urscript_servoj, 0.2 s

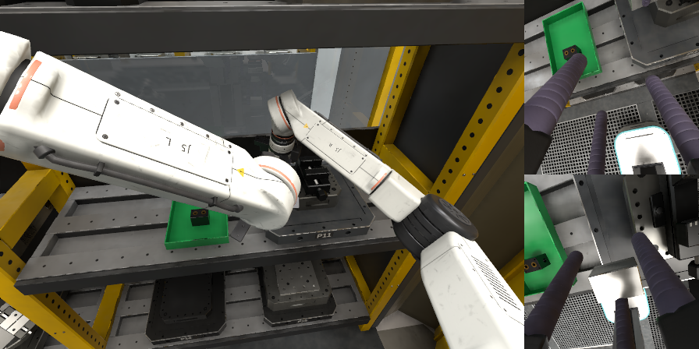R joints 74 27 122 78 17 123 148, 759 -140 203, 25 0 -97, 49 -86 12, 71. L joints 145 6 55 119 -75 -63 119, 552 -42 273, 64 1 -77, -8 -99 -8, 84. Torso joints 792. Camera 139 -3 703, 77 -11 -63, -14 -99 1
servoj([1.2925, 0.4640, 2.1325, 1.3613, 0.3022, 2.1418, 2.5872]) # right
rq_move(100) # right
servoj([2.5347, 0.1078, 0.9532, 2.0799, -1.3044, -1.1062, 2.0778]) # left
rq_move(71) # left
set_torso([0.792])

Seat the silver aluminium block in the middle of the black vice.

servoj([1.3364, 0.4817, 2.1367, 1.2929, 0.3245, 2.1412, 2.5165]) # right
rq_move(120) # right
servoj([2.4625, -0.0193, 0.9624, 2.0557, -1.5175, -1.2002, 2.3257]) # left
rq_move(82) # left
